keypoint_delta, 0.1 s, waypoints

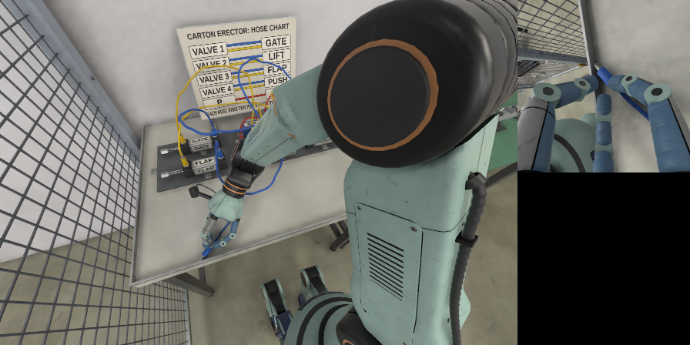R -129 516 159, -41 69 -60, 38 73 57, 15, tips 0 -16 147, 13 8 146, -13 8 147. Base. Head -17 53. Camera 553, 0 80 60, 100 0 0

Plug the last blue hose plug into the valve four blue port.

R496512495498500500499500500t500500500i500500500m500500500 B500500500 E501496
